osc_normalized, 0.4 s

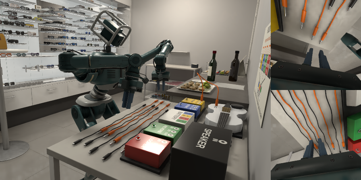R 488 -306 916, 1 -25 -97, 100 -2 2, 16. L 385 156 916, -10 34 -94, -95 -32 -1, 21. Base. Camera 1044 -934 1179, -61 76 -22, 77 64 4

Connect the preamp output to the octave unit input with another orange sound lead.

[-0.077, -0.468, -0.082, -0.250, 0.015, 0.180, 0.71, -0.070, -0.120, -0.170, 0.146, 0.042, -0.142, 0.62, 0.000, 0.000, 0.000]
